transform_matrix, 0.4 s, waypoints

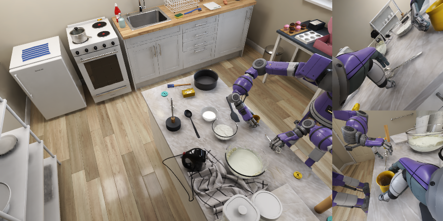R 339 -288 44, -58 40 -71, 57 82 0, 73, tips 15 3 124, 21 90 126, 4 92 125, -13 90 122. L 397 -73 27, 37 -1 -93, -84 43 -34, 54, tips 15 -13 124, 21 -81 126, 4 -81 125, -12 -82 122. Base. Camera 1323 168 1209, -34 -58 -73, -82 57 -7
right matrix: -0.582 0.572 -0.578 0.339 0.408 0.820 0.401 -0.288 0.703 -0.002 -0.711 0.044; gripper: 0.073; thumb: 0.015 0.003 0.124; index: 0.021 0.090 0.126; middle: 0.004 0.092 0.125; ring: -0.013 0.090 0.122
left matrix: -0.404 -0.838 0.365 0.397 -0.903 0.430 -0.014 -0.073 -0.145 -0.336 -0.931 0.027; gripper: 0.054; thumb: 0.015 -0.013 0.124; index: 0.021 -0.081 0.126; middle: 0.004 -0.081 0.125; ring: -0.012 -0.082 0.122
base: 0.000 0.000 0.000

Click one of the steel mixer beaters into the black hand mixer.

right matrix: -0.582 0.572 -0.579 0.339 0.408 0.820 0.401 -0.289 0.704 -0.003 -0.710 0.044; gripper: 0.076; thumb: 0.015 0.001 0.124; index: 0.021 0.092 0.126; middle: 0.004 0.093 0.125; ring: -0.013 0.092 0.122
left matrix: -0.403 -0.838 0.367 0.398 -0.903 0.428 -0.013 -0.072 -0.146 -0.337 -0.930 0.024; thumb: 0.015 -0.012 0.124; middle: 0.004 -0.082 0.125
